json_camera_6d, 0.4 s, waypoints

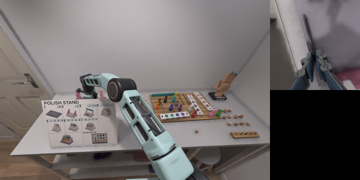R -340 151 848, -15 76 63, -4 -64 77, 8. Base. Head -2 40. Camera 713, 0 -76 -65
{"arm": {"position": [-0.340, 0.151, 0.848], "rotation": [-0.987, -0.091, -0.131, -0.043, -0.640, 0.767], "gripper": 0.008}, "base": [0.000, 0.000, 0.000], "head": [-0.034, 0.703]}

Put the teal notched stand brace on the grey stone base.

{"arm": {"position": [-0.340, 0.151, 0.849], "rotation": [-0.988, -0.088, -0.129, -0.043, -0.641, 0.767], "gripper": 0.013}, "base": [0.000, 0.000, 0.000], "head": [-0.035, 0.704]}
